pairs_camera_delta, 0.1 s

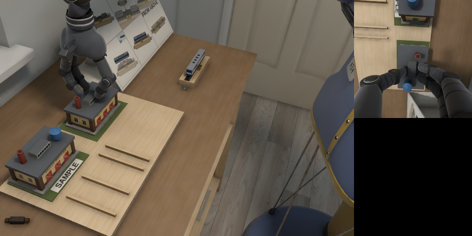R -225 -76 902, -6 74 67, -92 -29 24, 27, tips 0 -28 176, 15 21 178, -15 21 178. Camera 667, 6 -74 -67

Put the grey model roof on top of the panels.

position x=+11 y=-20 z=-23 grip=+39 thumb thumb_x=+0 thumb_y=-22 thumb_z=+0 index index_x=+0 index_y=+25 index_z=+0 middle middle_x=+0 middle_y=+25 middle_z=+0
